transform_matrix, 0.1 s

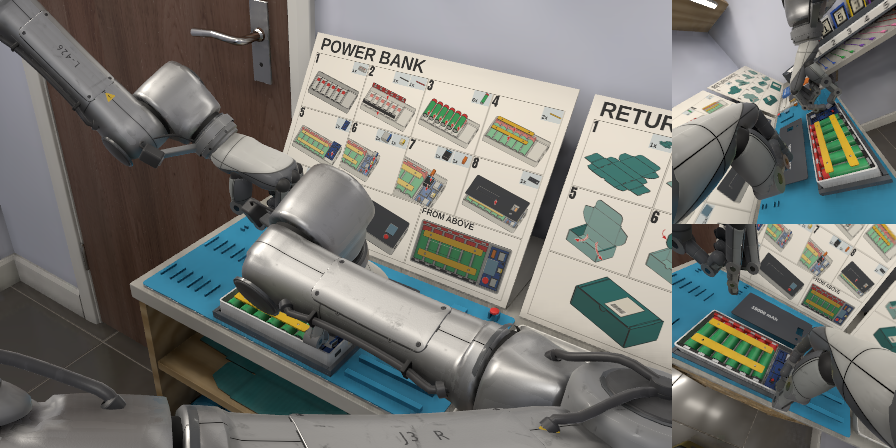R 559 -78 39, -22 15 -96, 97 1 -23, 0, tips 18 39 123, 19 62 124, 7 48 70, -11 45 62. L 639 65 82, 8 -24 -97, -30 92 -25, 0, tips 22 -47 87, 19 -50 134, 6 -47 80, -11 -43 72. Base. Camera 65 -489 604, 66 53 -53, 63 -78 0
right matrix: 0.029 0.974 -0.223 0.559 0.989 0.005 0.150 -0.078 0.148 -0.225 -0.963 0.039; gripper: 0.000; thumb: 0.018 0.039 0.123; index: 0.019 0.062 0.124; middle: 0.007 0.048 0.070; ring: -0.011 0.045 0.062
left matrix: -0.952 -0.296 0.076 0.639 -0.305 0.921 -0.243 0.065 0.002 -0.254 -0.967 0.082; gripper: 0.000; thumb: 0.022 -0.047 0.087; index: 0.019 -0.050 0.134; middle: 0.006 -0.047 0.080; ring: -0.011 -0.043 0.072
base: 0.000 0.000 0.000

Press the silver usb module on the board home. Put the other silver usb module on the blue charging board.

right matrix: 0.028 0.974 -0.226 0.559 0.988 0.007 0.152 -0.078 0.150 -0.228 -0.962 0.038; thumb: 0.019 0.045 0.121; index: 0.020 0.056 0.121
left matrix: -0.952 -0.296 0.076 0.639 -0.305 0.921 -0.243 0.065 0.002 -0.255 -0.967 0.082; index: 0.018 -0.051 0.135; ring: -0.011 -0.043 0.071
